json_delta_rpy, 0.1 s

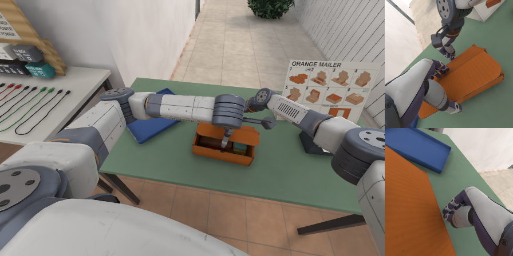R 656 70 845, -18 12 -98, 56 83 0, 0, tips 14 42 124, 21 52 126, 4 51 125, -12 51 121, -27 53 109. L 487 57 955, -4 -1 -100, -99 -15 4, 90, tips 14 4 124, 21 -101 125, 4 -102 125, -13 -97 121, -28 -95 107. Base. Head 24 51. Camera 120 31 1410, 58 25 -77, 40 -92 0

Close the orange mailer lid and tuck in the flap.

{"left": {"position": {"x": -0.8, "y": -0.2, "z": 0.6}, "grip": 0.95, "thumb": {"thumb_x": -0.1, "thumb_y": 1.7, "thumb_z": 0.0}, "index": {"index_x": -0.3, "index_y": -3.0, "index_z": 0.1}, "middle": {"middle_x": 0.0, "middle_y": -1.9, "middle_z": -1.0}, "ring": {"ring_x": 0.0, "ring_y": -2.0, "ring_z": 0.0}, "little": {"little_x": 0.1, "little_y": -1.5, "little_z": -1.2}}}
